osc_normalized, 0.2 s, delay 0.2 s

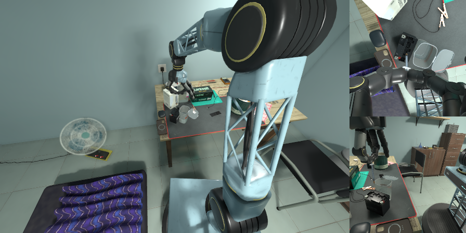R 671 210 1005, 1 0 -100, -12 -99 0, 0, tips 0 -13 158, 30 108 169, 0 8 160, -30 108 169. Base. Head 2 48. Camera 19 206 1496, 67 2 -74, 3 -100 0

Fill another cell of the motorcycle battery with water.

[-0.021, -0.062, 0.000, -0.014, -0.001, -0.042, 1.00, 0.000, 0.000, 0.000, 0.000, 0.000, 0.000, 0.000, 0.000, 0.000, 0.000, 0.000, 0.000, 0.000, 0.000, 0.000, 0.000, 0.000]
